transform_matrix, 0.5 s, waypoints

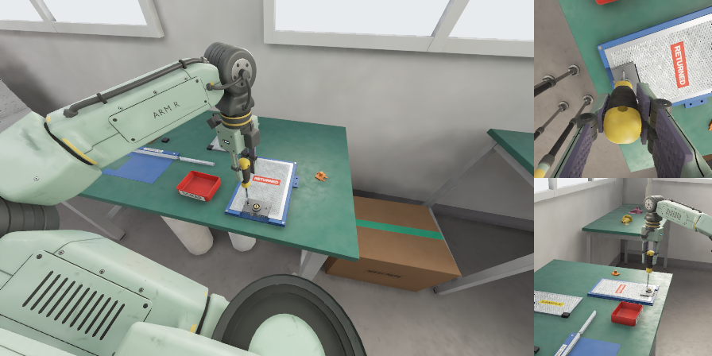R 556 159 190, 1 0 -100, 95 -32 1, 31. Base. Head 13 47. Camera 233 18 530, 67 16 -73, 23 -97 0
matrix: 0.316 0.949 0.006 0.556 0.949 -0.316 -0.002 0.159 0.000 0.006 -1.000 0.190; gripper: 0.031
base: 0.000 0.000 0.000
head: 0.231 0.818

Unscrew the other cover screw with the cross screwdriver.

matrix: -0.736 0.677 0.001 0.561 0.677 0.736 0.004 0.157 0.002 0.004 -1.000 0.187; gripper: 0.022
